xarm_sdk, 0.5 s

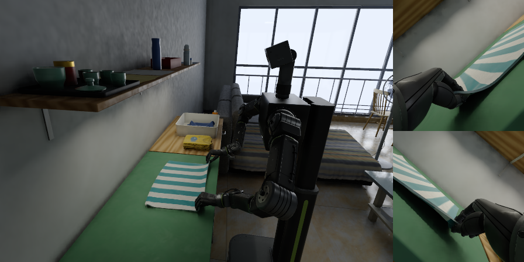R 403 -220 806, 53 11 -84, 83 12 54, 0, tips 13 35 105, 19 45 106, 4 41 105, -11 38 102, -24 40 92. L 400 217 805, 53 -11 -84, -83 11 -54, 0, tips 13 -33 104, 18 -42 105, 3 -39 106, -11 -38 102, -24 -40 92. Base. Camera 288 1062 1500, 14 -93 -35, -99 -16 2
right.set_servo_cartesian([402.6, -219.8, 805.8, 147.2, -1.8, 99.3])
right.set_gripper_position(0)
right.move_thumb(12.8, 34.7, 105.4)
right.move_index(18.6, 45.0, 106.4)
right.move_middle(4.4, 41.2, 104.7)
right.move_ring(-10.6, 38.1, 102.2)
right.move_little(-23.6, 40.0, 92.1)
left.set_servo_cartesian([400.5, 217.0, 804.8, -147.0, -1.8, -98.9])
left.set_gripper_position(0)
left.move_thumb(12.5, -32.6, 104.2)
left.move_index(18.2, -41.7, 105.3)
left.move_middle(2.9, -39.4, 105.6)
left.move_ring(-10.6, -37.9, 102.2)
left.move_little(-23.5, -40.0, 91.7)
base.move(0.0, 0.0, 0.0)

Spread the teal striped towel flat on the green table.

right.set_servo_cartesian([385.8, -220.3, 805.4, 147.2, -1.8, 99.3])
right.move_thumb(20.1, 80.3, 72.9)
right.move_index(14.6, 15.7, 90.0)
right.move_middle(4.1, 30.0, 98.1)
left.set_servo_cartesian([383.1, 217.3, 804.8, -147.0, -1.8, -98.8])
left.move_thumb(20.4, -74.3, 74.2)
left.move_index(14.3, -17.0, 90.5)
left.move_middle(5.3, -25.8, 96.9)
left.move_ring(-10.5, -38.5, 102.1)
left.move_little(-23.3, -40.3, 91.7)
base.move(0.0, -0.1, 0.0)
